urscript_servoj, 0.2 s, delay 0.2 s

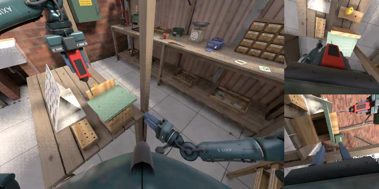R joints 48 49 -103 122 -72 -43 28, 385 -23 210, 69 73 -1, 0 1 100, 45. L joints 111 45 -93 84 -72 105 -97, 489 255 421, -8 -5 -100, 68 -74 -2, 42. Torso joints 480. Base. Head 0 44. Camera 112 0 632, 72 0 -70, 0 -100 0
servoj([0.8313, 0.8569, -1.8032, 2.1325, -1.2523, -0.7457, 0.4821]) # right
rq_move(151) # right
servoj([1.9342, 0.7913, -1.6272, 1.4592, -1.2483, 1.8255, -1.6873]) # left
rq_move(158) # left
set_torso([0.480])
set_base([0.000, 0.000, 0.0000])
set_head([0.0002, 0.7684])

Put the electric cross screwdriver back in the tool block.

servoj([0.8091, 1.0324, -1.8219, 2.1780, -1.4550, -0.7206, 0.6641]) # right
servoj([1.9725, 0.7454, -1.6962, 1.2630, -1.2279, 1.8384, -1.3102]) # left
rq_move(181) # left
set_base([0.000, 0.000, 0.0001])
